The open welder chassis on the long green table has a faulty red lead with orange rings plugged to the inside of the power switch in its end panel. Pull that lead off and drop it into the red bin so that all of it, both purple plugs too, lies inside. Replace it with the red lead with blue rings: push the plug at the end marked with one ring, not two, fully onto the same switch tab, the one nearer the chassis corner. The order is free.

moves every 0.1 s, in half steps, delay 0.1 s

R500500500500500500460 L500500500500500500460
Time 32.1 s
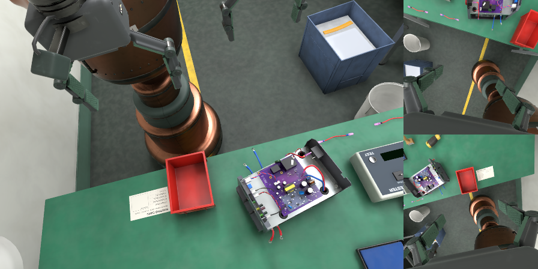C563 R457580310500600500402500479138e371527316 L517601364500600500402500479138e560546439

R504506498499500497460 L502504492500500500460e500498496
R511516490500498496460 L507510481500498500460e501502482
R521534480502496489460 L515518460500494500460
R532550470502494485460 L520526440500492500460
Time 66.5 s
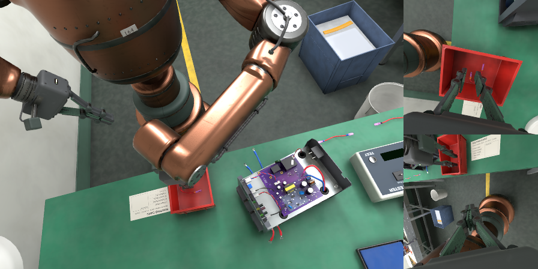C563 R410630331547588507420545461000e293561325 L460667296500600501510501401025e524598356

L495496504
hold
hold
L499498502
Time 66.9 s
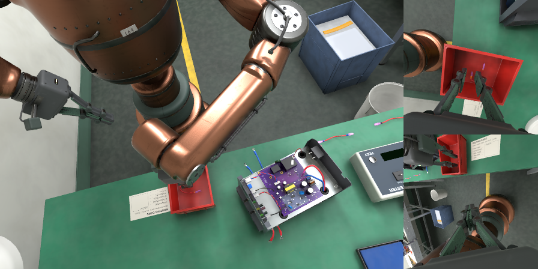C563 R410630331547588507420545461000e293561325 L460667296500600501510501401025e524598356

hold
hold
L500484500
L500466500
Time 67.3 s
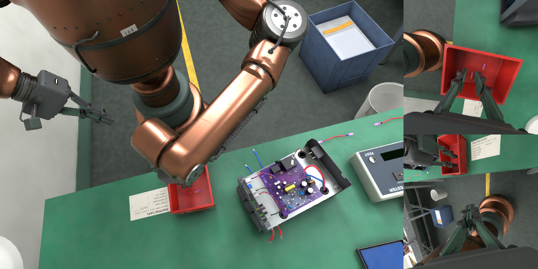C563 R410630331547588507420545461000e293561325 L460666297500600501510501401025e524598356

L500440500
L500422500e507470492
L500398500
L503386499500500500500
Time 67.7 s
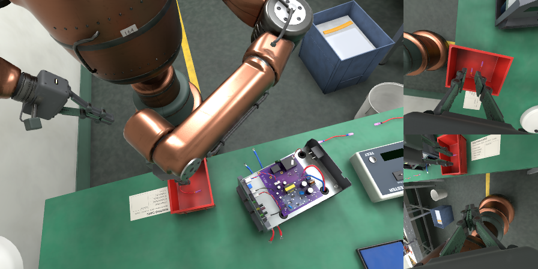C563 R410630331547588507420546461000e293561325 L460656296499600500510500401025e525594355

L514384504
L530398509
L555422517
L578448522500498500500
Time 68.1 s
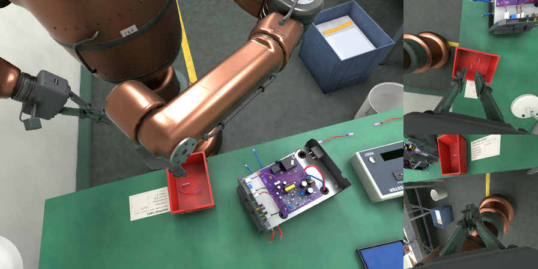C563 R410630331547588507420546461000e293562325 L462638297500600500511500401025e527586354

L602472529500496500500
L618490534
L625498536503496499500
L628500535
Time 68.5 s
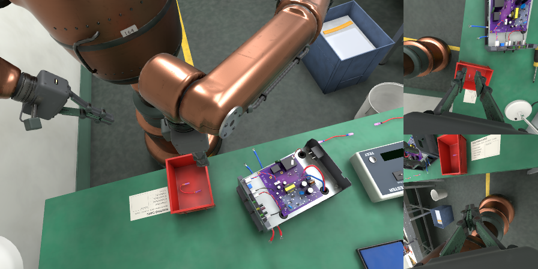C563 R410630331547588507420546461000e293562325 L480633302499600499512500401025e538581363

L628500535501496498500
L628500535500496500500
L629500538500496500500
L629500538500496500500e548482587
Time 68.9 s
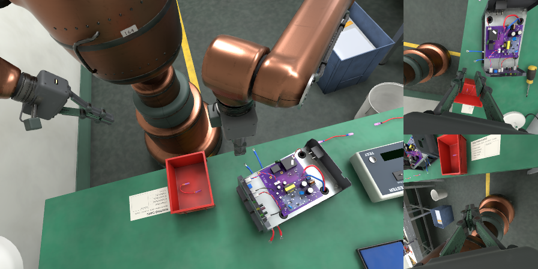C563 R410630331547588507420546461000e293562325 L501633308499600500514500401025e549578377

L628500535501496498500e541482583
L627500537501496498500e534482579
L628500535501496498500
L630500537
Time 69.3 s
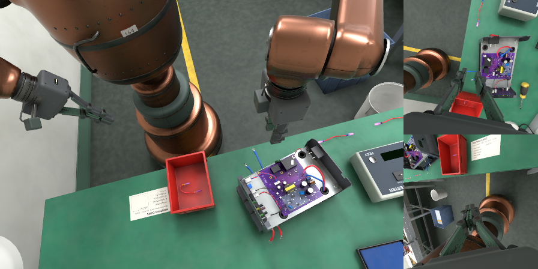C563 R410630331547588507420546461000e293562325 L523633314499600500517500401025e557575392

L628500535500496500500
L625502536
L622506534501496498500
L611512532
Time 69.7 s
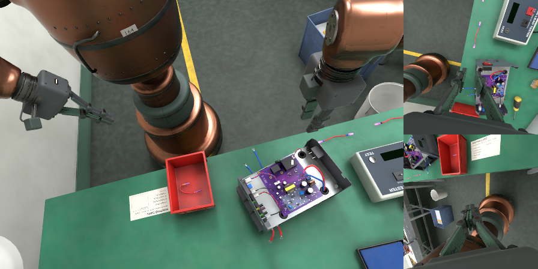C563 R410630331547588507420546461000e293562325 L545633320499600500518500402025e561571405

L594526526499496497500
L571542522
L547558515
L532570510
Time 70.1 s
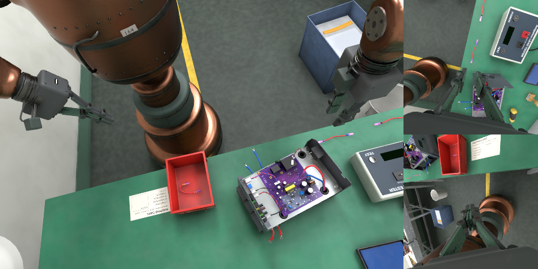C563 R410630331547588507420546461000e293561325 L560638325499600500520500402025e562569411

L517580506
L506588501
L502592501
L500586500
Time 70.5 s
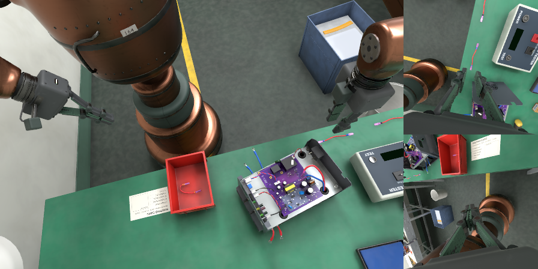C563 R410630331547588507420545461000e293561325 L564650326499600500520500402025e562574412

L499572502500500500500
L500552500
L497530501
hold
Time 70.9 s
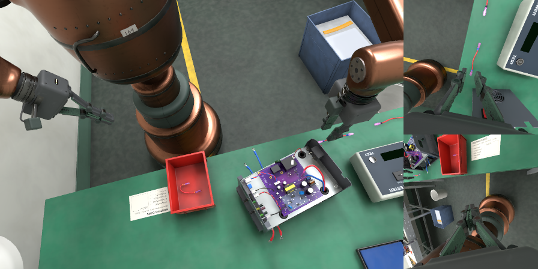C563 R410630331547588507420545461000e293561325 L564663326499600500520501402025e562580411

hold
L500500500
hold
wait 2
L497512498
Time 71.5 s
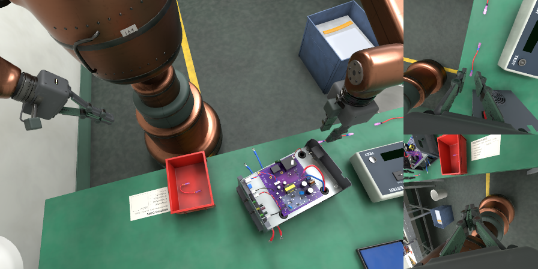C563 R410630331547588507420545461000e293561325 L564665326499600500520500402025e561581411

L494524494500502500500
L492536490
L494538491
L495532492
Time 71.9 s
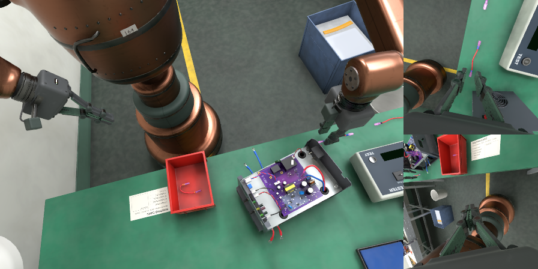C563 R410630331547588507420545461000e293561325 L563669324499600500520501402025e561583410

L497526498
L498522499
L500520500
hold
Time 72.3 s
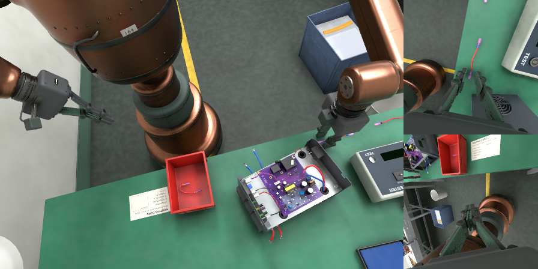C563 R410630331547588507420545461000e293561325 L562674324499600500519501402025e560586408

L500510500500500500490
L500510500500500500490
L500510500500500500490
L499510502500500500478
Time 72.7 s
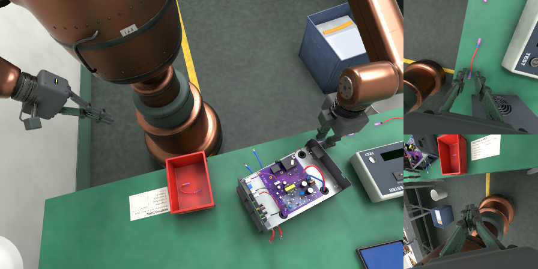C563 R410630331547588507420545461000e293561325 L562674324500600500519500402019e560586408

hold
hold
hold
hold
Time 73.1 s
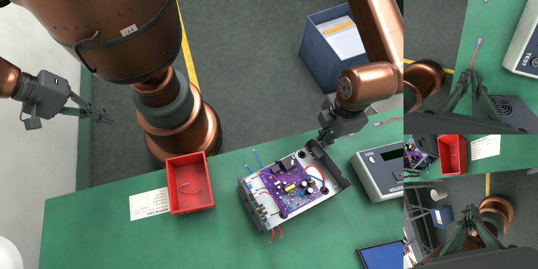C563 R410630331547588507420545461000e293562325 L562674324500600500519500402007e560586408

hold
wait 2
Le498516503
Le496528507
L500504500
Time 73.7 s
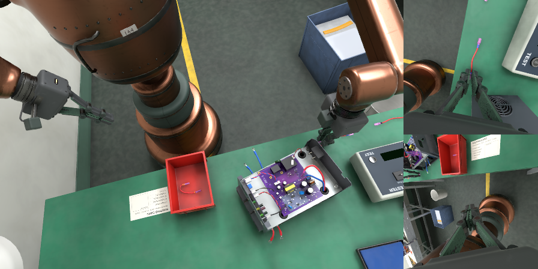C563 R410630331547588507420545461000e293562325 L562674324500600500519500402007e560587408

L500490500e498516508
L500474500
L499454502501500503500
L495444504500496507500
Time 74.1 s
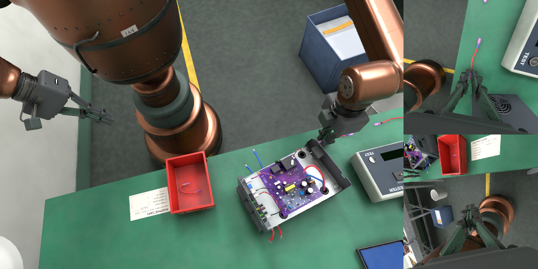C563 R410630331547588507420545461000e293562325 L562672324499600500519500402007e560590409

L489446507500490519500
L482456510501484529500
L478462513502480536500
L476462513501478540500
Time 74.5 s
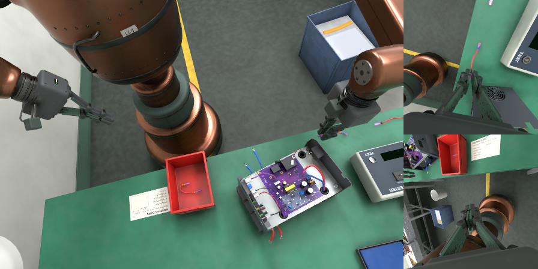C563 R410630331547588507420545461000e293562325 L560664325489599500525503403007e560587411

L471464513500476542500
L471466513499476544500
L471470508499476544500
L471472508499478544500
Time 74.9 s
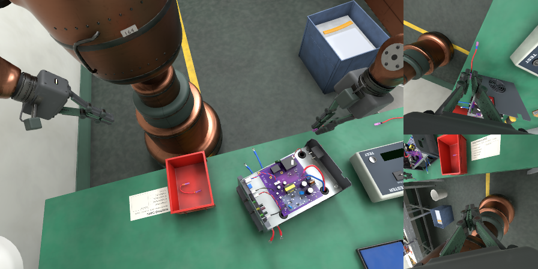C563 R410630331547588507420546461000e293562325 L556658327465594497537510408007e561588414

L474474505499478544500
L472476504496478545500
L472480504496478545500
L475482503496476545500
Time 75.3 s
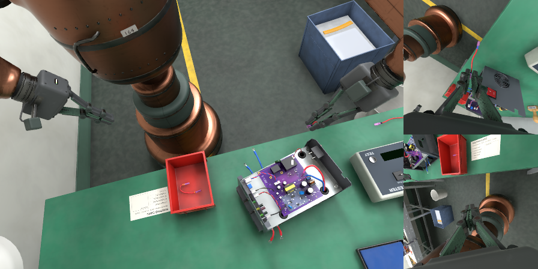C563 R410630331547588507420546461000e293562325 L551653328443581489545520413007e560592417

L476484502497476543500
L476488502497476543500
L476490502497476543500
R500500500 L477490503497476543500
